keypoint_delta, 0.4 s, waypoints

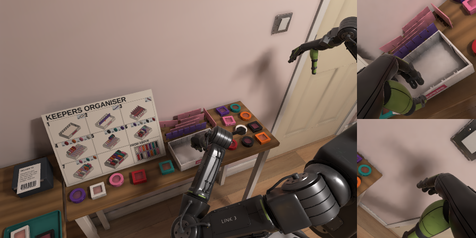R 540 543 910, 0 100 0, -54 0 84, 96, tips 15 -12 123, 21 106 124, 4 106 125, -13 107 122, -28 104 102. L 102 762 609, 0 100 0, 40 0 -92, 18, tips 15 -29 124, 24 -62 126, 7 -63 126, -10 -40 66, -22 -39 60. Base. Camera 1621, 0 69 73, 100 1 0

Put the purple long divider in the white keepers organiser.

R500500499500500501500499501 L499538503499500504502500495t500498500i500500500m500501500r500500500l501500499 B500500500
